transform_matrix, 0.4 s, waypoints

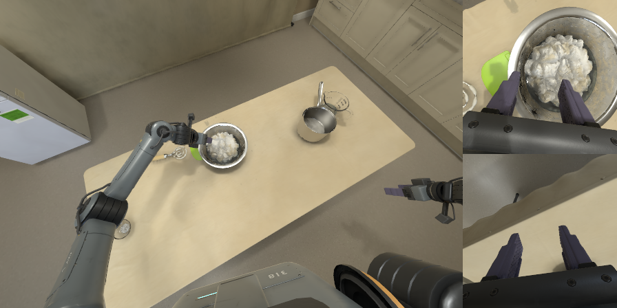R 142 -708 952, 20 -1 -98, 4 100 0, 55. L 592 39 907, 29 -33 -90, -49 -86 16, 58. Base. Camera 214 -13 1614, 35 -8 -93, -24 -97 0
right matrix: -0.979 0.045 0.199 0.142 0.044 0.999 -0.007 -0.708 -0.199 0.001 -0.980 0.952; gripper: 0.055
left matrix: 0.821 -0.490 0.292 0.592 -0.394 -0.858 -0.329 0.039 0.412 0.155 -0.898 0.907; gripper: 0.058
base: 0.000 0.000 0.000

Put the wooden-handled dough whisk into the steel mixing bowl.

right matrix: -0.979 0.045 0.197 0.143 0.044 0.999 -0.008 -0.710 -0.197 0.001 -0.980 0.953
left matrix: 0.821 -0.489 0.294 0.592 -0.392 -0.858 -0.332 0.038 0.415 0.157 -0.896 0.907
base: 0.000 -0.002 0.002
